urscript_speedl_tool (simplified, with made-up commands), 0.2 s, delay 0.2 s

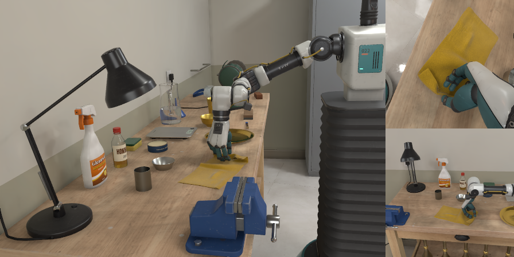R 105 457 1294, 24 88 42, -42 48 -77, 16, tips 15 31 125, 24 63 125, 6 62 125, -10 41 66, -21 39 59. Camera 1362, -1 26 97, 100 6 0

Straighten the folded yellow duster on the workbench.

speedl(in_tool([0.001, -0.043, 0.016, 0.42, 0.00, 0.00]), a=5)
rq_move(213)
set_thumb([0.000, 0.000, 0.000])
set_index([0.000, 0.000, 0.000])
set_middle([0.000, 0.000, 0.000])
set_ring([0.000, 0.000, 0.000])
set_little([0.000, 0.000, 0.000])
